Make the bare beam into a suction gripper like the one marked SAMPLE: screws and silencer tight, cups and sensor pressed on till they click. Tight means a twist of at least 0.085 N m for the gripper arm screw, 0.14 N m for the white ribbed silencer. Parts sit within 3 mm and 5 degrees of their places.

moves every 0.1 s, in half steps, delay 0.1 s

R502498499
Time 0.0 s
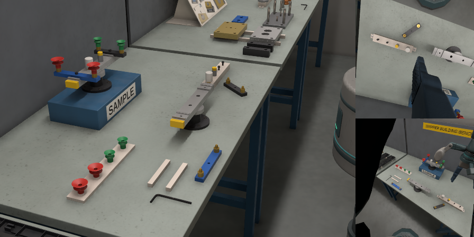C528 R538599648501600500464500407090e619513603

B502504500
B506513500
B512526500
B517538500
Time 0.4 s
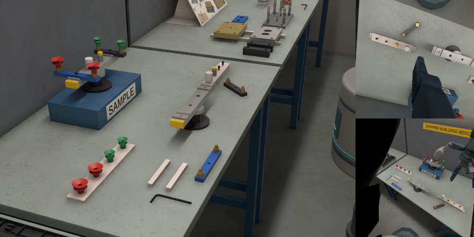C528 R536599646500600500464500407090e617513601

B521547500
B524553500
B526556500
B526555500
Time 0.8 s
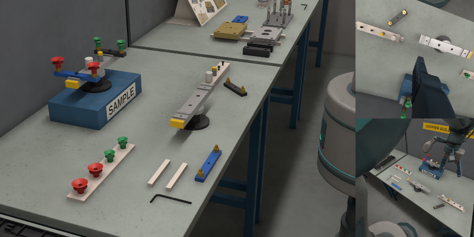C528 R520599629501600500464500407090e603513586

B523551500
B520544500
R506496499 B515534500
B510522501
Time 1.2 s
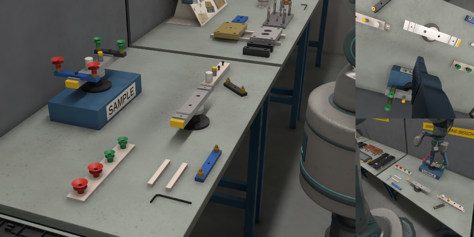C528 R504599613501600500464500407090e586513570

hold
hold
hold
hold
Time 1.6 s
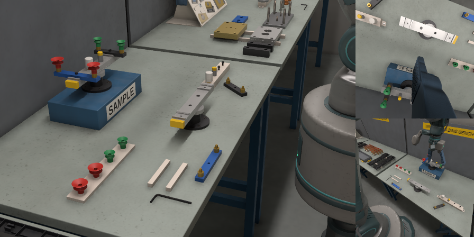C528 R501599610501600500464500407090e582513565

hold
hold
hold
R504498494500498500493
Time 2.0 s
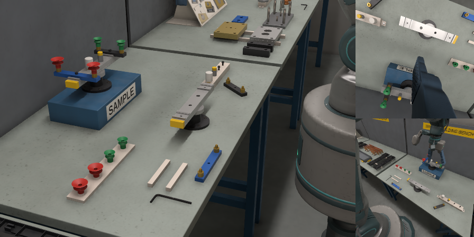C528 R501599610501600500464500407090e581513565

R506498477500490500500
R509500451498478501481
R515522421496464502500
R518548400496452502485
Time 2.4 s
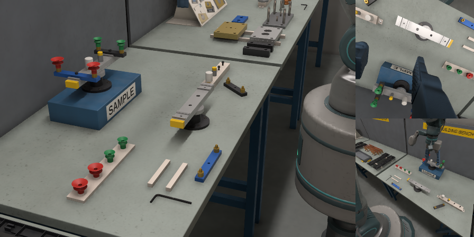C528 R502600603500600499475499403070e583512563

R520566390496448500500
R522572389496446500485
R522576391496446500500
R521578392496446500487
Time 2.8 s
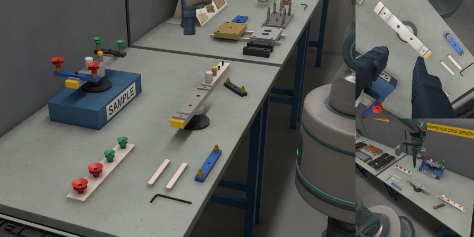C528 R506615581501600497514497401042e587510556

R519580393495446498500
R520582395494446496500
R521582396495446498500
R521584398495446498500
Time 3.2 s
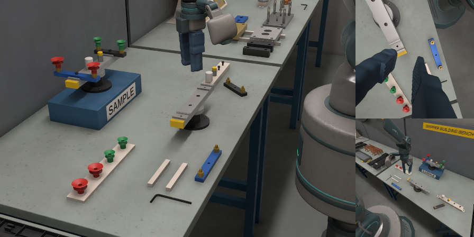C528 R510632558505600495552494415031e583511551

R522586400495446498500
R520588404494446496500
R519590406496446495500
R519590411496450497500
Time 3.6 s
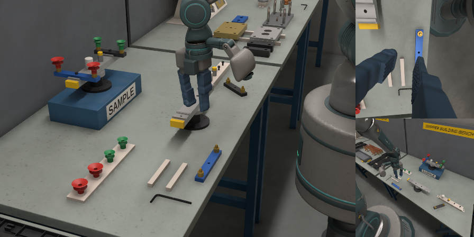C528 R514651537509599495581490442031e573515545

R516582423497466499500
R512572438497482499500
R509558460
R505544478
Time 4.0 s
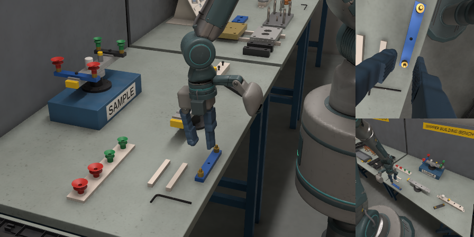C528 R517668522512599497592488462031e560523535

R503522492
R501506497498500501500
hold
R503496501
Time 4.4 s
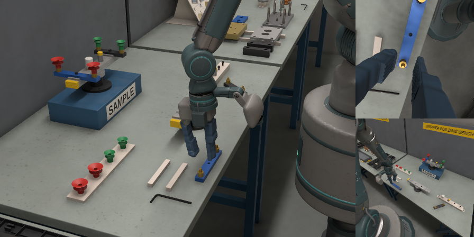C528 R517673520512599496592488462031e556526532

R503500501
R503518501
R503538501
R501548502
R501550502
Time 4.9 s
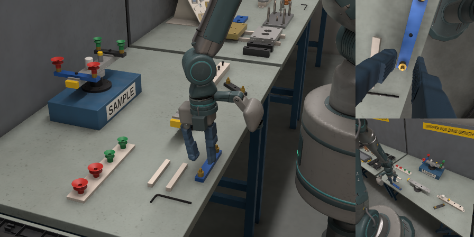C528 R517677520512599496592488462031e553529532

R504540503
R503528501499500503495
R501512502
R501502502500500500500
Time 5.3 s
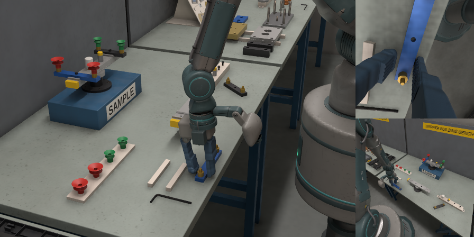C528 R517686520511599496592488462031e546535530

hold
hold
hold
R503498501500500500474
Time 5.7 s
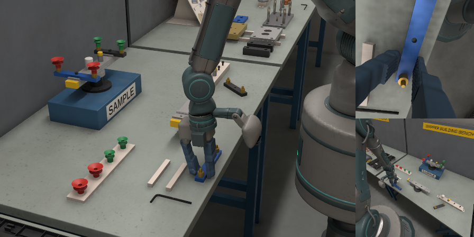C528 R517687520512599496592488462026e546535530

hold
hold
hold
R503490501
R503476501
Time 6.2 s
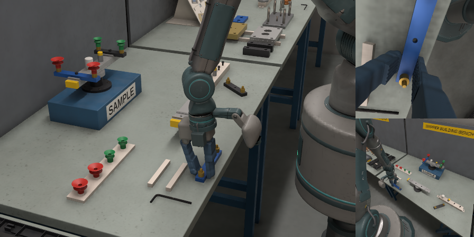C528 R517687520512599496592488462023e546535530

R503464501
R501460502
R501468502
hold
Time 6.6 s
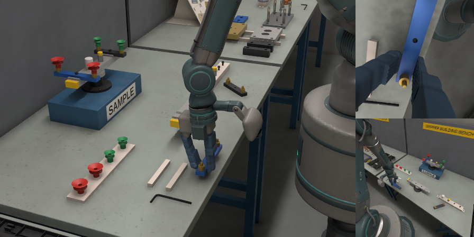C528 R517681520511599496592488462023e550531531

hold
hold
R503496501
hold
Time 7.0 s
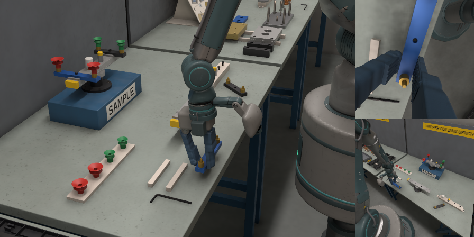C528 R517680520512599496592488462023e551530531

R505494502
R505494502
hold
R503496501
hold
R501494502500502500500
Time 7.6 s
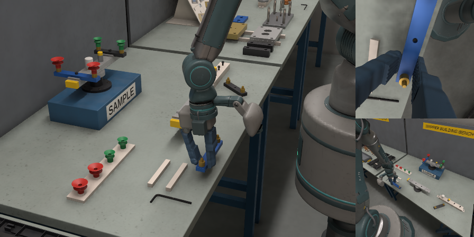C528 R517679520512599496592488462023e551530532

R496478511500518500500
R490458525500538500500
R482450540500552500500
R475452553500560500500
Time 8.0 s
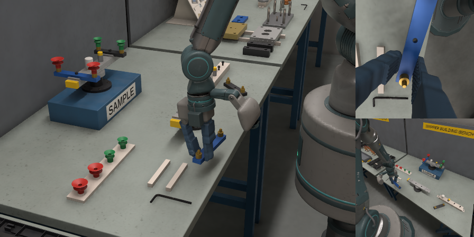C528 R515674523511599494583488446023e554527534

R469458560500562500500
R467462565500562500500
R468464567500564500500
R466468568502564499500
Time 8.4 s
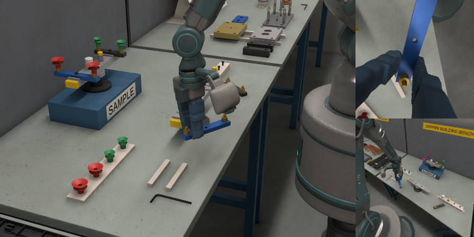C528 R508666536507599489550487414023e558524543

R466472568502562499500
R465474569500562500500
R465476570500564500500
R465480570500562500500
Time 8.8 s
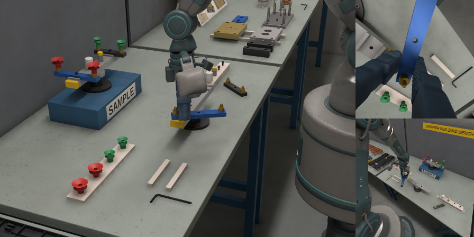C528 R500660550502599486504486401023e559523551

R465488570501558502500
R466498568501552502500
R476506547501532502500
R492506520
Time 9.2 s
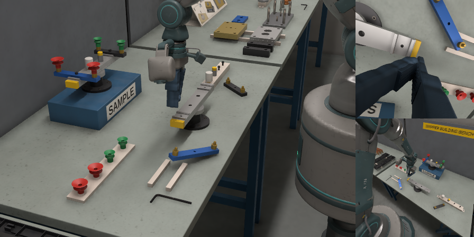C528 R493659565497599486464486408000e558524558

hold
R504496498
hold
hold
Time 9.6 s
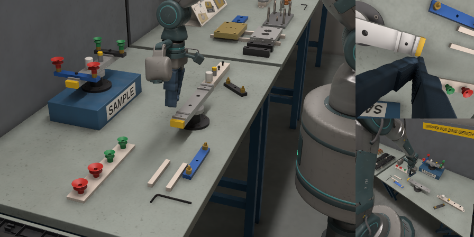C528 R492659566496599487463486408000e558525560

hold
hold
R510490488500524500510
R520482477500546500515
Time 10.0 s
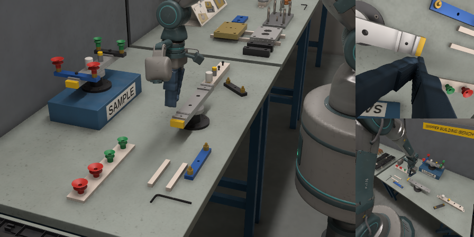C528 R492659566496599487462487409000e558525560

R527486469500556500500
R530496465500560500523
R529506464500560500500
R529510464500560500507
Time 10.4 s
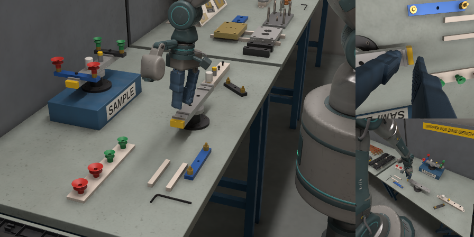C528 R498658559491599490427487433024e563521556

R528514466500560500500
R529514468500560500500
R527518469500560500500
R527522469500560500500
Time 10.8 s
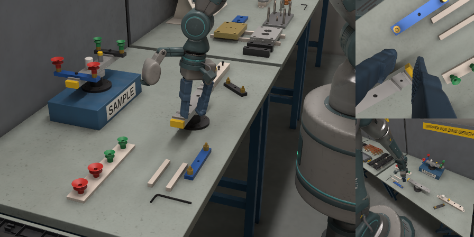C528 R503661552488599496405487471031e565519551

R526526472500560500500
R525530474500560500500
R521534479500560500500
R518538482500558500500
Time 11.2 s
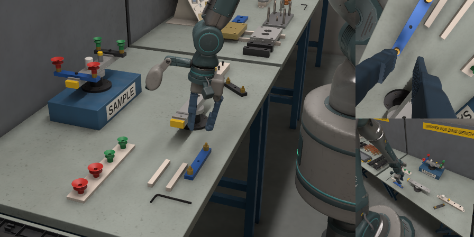C528 R508668546487599502402487514031e563520546

R512538488500538500500
R508534494500516500500
R505520497500504500500
hold
